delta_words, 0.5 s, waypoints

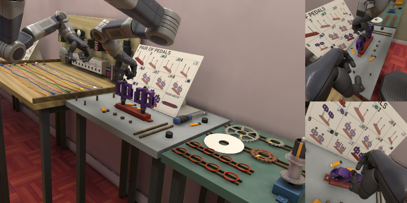R -97 258 1082, 1 100 0, 83 -1 56, 7, tips 18 31 106, 18 63 108, 6 44 74, -10 40 66, -22 39 59. L -318 211 1156, 3 88 -47, -100 0 -6, 14, tips 18 -27 106, 17 -67 108, 6 -44 74, -10 -40 66, -21 -39 60. Base. Camera 390, 3 30 95, 100 -9 0

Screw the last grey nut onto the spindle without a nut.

R down 1 away 1 ccw 56 open 1t500500500i499500500m500500500r500500500l500500501 L right 0 tipaway 0i501500500m500500500r500500500l500500500 B500500500
